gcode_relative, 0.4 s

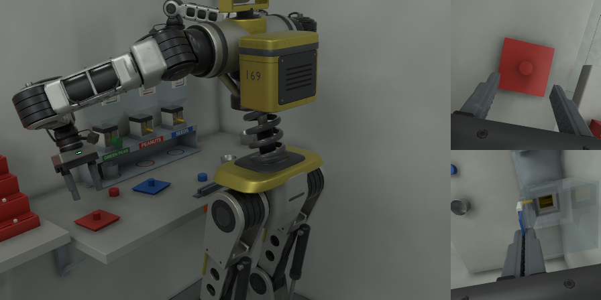R 566 -191 328, 0 0 -100, 99 10 0, 2. L 346 316 89, -34 -6 -94, -16 99 0, 64. Base. Camera -812 870 610, 70 -64 -32, -69 -73 -4

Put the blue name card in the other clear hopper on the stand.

T1 G91 G1 X0.0 Y0.1 Z0.5 A0.0 B0.0 C0.0 S18.7
T2 G91 G1 X-4.8 Y-0.5 Z-12.6 A0.0 B0.0 C0.5 S45.4
